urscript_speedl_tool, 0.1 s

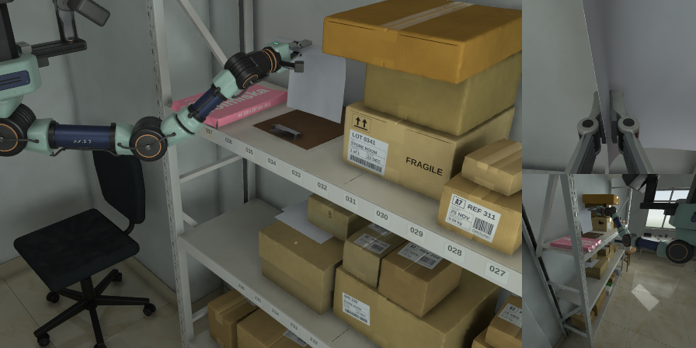R 121 394 1464, 74 -9 67, 7 100 6, 1. Base. Camera 1921, 0 48 88, 100 1 0

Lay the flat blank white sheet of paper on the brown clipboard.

speedl(in_tool([-0.001, 0.050, 0.118, 0.00, 0.00, 0.00]), a=5)
rq_move(255)
set_base([0.000, 0.000, 0.00])
